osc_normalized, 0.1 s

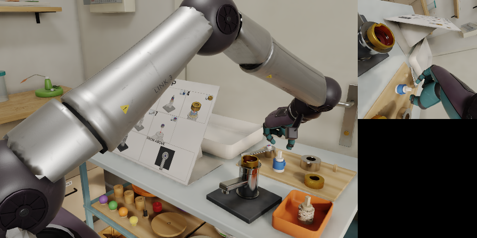R 752 -36 112, 50 2 -87, 3 100 4, 19, tips 15 23 125, 15 71 126, 6 43 74, -10 41 66, -21 39 60. Base. Camera -39 -345 462, 71 62 -32, 66 -75 -1

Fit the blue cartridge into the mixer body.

[0.008, 0.003, -0.006, 0.000, 0.000, 0.000, 0.59, 0.000, 0.000, 0.000, 0.000, 0.000, 0.000, 0.000, 0.000, 0.000, 0.000, 0.000, 0.000, 0.000, 0.000, 0.000, 0.000, 0.000, 0.000]
